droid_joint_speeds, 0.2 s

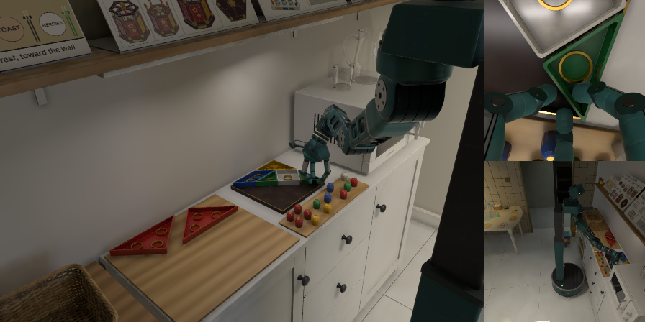R joints 36 45 44 36 -105 66, 528 -245 833, 4 -2 -100, -13 -99 2, 20, tips 0 -18 153, 16 9 153, -16 9 153. Torso joints 683. Base. Camera -306 685 1568, 71 -52 -47, -60 -80 -4

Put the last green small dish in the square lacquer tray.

[-0.06, -0.14, 0.51, 0.09, -0.24, 0.32, 0.87, 0.000, 0.000, 0.000, 0.000, 0.000, 0.000, 0.000, 0.000, 0.000, 0.000, 0.000, 0.000, 0.00]
